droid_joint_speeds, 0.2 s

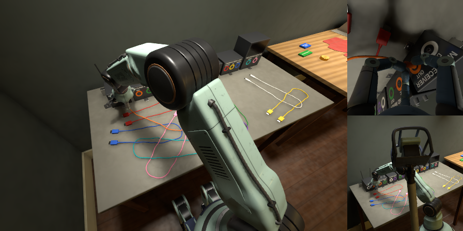R joints -21 33 80 -18 35 31, 619 203 48, 39 2 -92, 92 2 39, 20, tips 0 -7 125, 20 11 133, -20 12 133. Torso joints 166. Base. Camera 48 179 589, 56 -25 -79, -41 -91 0

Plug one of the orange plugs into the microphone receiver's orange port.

[-0.01, -0.08, 0.11, -0.02, -0.03, 0.04, 0.79, 0.000, -0.043, 0.012, -0.030, -0.025, -0.003, 0.031, -0.026, -0.002, 0.000, 0.000, 0.000, 0.00]
